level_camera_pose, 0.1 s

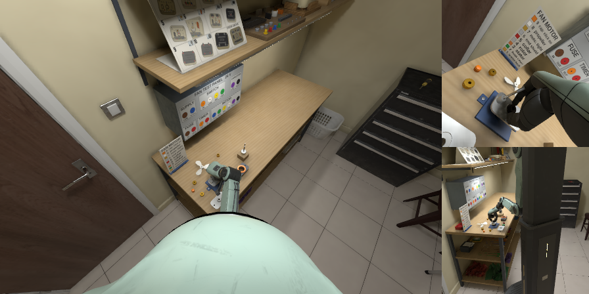R -29 911 483, 11 98 19, -74 -5 67, 10, tips 20 36 149, 21 77 150, 8 52 89, -13 49 80. Base. Head 5 52. Camera 978, 0 79 61, 100 0 0
R493728371511598519426495567010t500500500i500500500m500500500r500500500 B500500500 E500500

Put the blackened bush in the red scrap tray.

R493728371511598519426495567005t500503500i501495500m500500499 E501500
